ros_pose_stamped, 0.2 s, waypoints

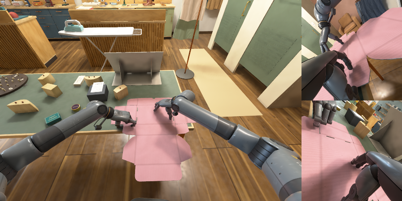R 611 -52 17, 1 3 -100, 59 81 3, 96, tips 17 -11 122, 29 106 123, 6 108 125, -18 107 121. L 509 163 9, 4 -13 -99, -24 96 -13, 27, tips 17 -16 109, 27 -75 109, 6 -44 75, -13 -40 67. Base. Head 3 46. Camera 126 3 626, 70 3 -71, 5 -100 0
right_pose: {position: {x: 0.6105, y: -0.0524, z: 0.0169}, orientation: {x: -0.308, y: -0.951, z: -0.018, w: 0.001}}
right_gripper: {position: 0.0960}
right_thumb: {thumb_x: 0.0172, thumb_y: -0.0107, thumb_z: 0.1216}
right_index: {index_x: 0.0291, index_y: 0.1060, index_z: 0.1235}
right_middle: {middle_x: 0.0056, middle_y: 0.1076, middle_z: 0.1250}
right_ring: {ring_x: -0.0180, ring_y: 0.1069, ring_z: 0.1211}
left_pose: {position: {x: 0.5088, y: 0.1629, z: 0.0090}, orientation: {x: -0.123, y: 0.990, z: -0.065, w: 0.013}}
left_gripper: {position: 0.0269}
left_thumb: {thumb_x: 0.0167, thumb_y: -0.0160, thumb_z: 0.1089}
left_index: {index_x: 0.0265, index_y: -0.0748, index_z: 0.1091}
left_middle: {middle_x: 0.0056, middle_y: -0.0440, middle_z: 0.0751}
left_ring: {ring_x: -0.0131, ring_y: -0.0404, ring_z: 0.0668}
base: {forward: 0.0000, left: 0.0000, turn_left: 0.000}
head: {pan: 0.050, tilt: 0.798}

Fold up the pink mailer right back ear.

right_pose: {position: {x: 0.6099, y: -0.0531, z: 0.0027}, orientation: {x: -0.309, y: -0.951, z: -0.001, w: 0.015}}
right_thumb: {thumb_x: 0.0178, thumb_y: -0.0075, thumb_z: 0.1219}
right_index: {index_x: 0.0291, index_y: 0.1059, index_z: 0.1235}
right_middle: {middle_x: 0.0056, middle_y: 0.1129, middle_z: 0.1251}
right_ring: {ring_x: -0.0180, ring_y: 0.1068, ring_z: 0.1211}
left_pose: {position: {x: 0.5109, y: 0.1583, z: 0.0241}, orientation: {x: -0.124, y: 0.990, z: -0.069, w: 0.011}}
left_gripper: {position: 0.0118}
left_thumb: {thumb_x: 0.0185, thumb_y: -0.0209, thumb_z: 0.1078}
left_index: {index_x: 0.0265, index_y: -0.0748, index_z: 0.1094}
left_middle: {middle_x: 0.0056, middle_y: -0.0440, middle_z: 0.0743}
left_ring: {ring_x: -0.0131, ring_y: -0.0404, ring_z: 0.0670}
